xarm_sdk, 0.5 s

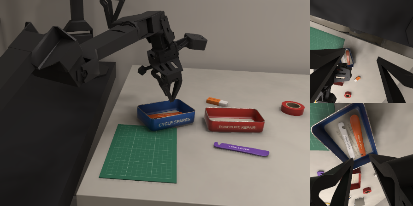R 379 85 73, 24 20 -95, -32 94 11, 32. L 227 150 240, -4 -4 -100, -3 100 -4, 66. Camera 333 -672 387, 1 91 -41, 100 1 4
right.set_servo_cartesian([379.4, 85.3, 72.7, 173.4, 16.9, -163.0])
right.set_gripper_position(411)
left.set_servo_cartesian([227.1, 149.7, 239.7, -177.9, -2.5, -178.2])
left.set_gripper_position(850)

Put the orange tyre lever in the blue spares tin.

right.set_servo_cartesian([344.9, 26.3, 135.7, 176.3, 10.9, -162.4])
left.set_servo_cartesian([227.0, 149.5, 239.8, -177.8, -2.4, -178.2])
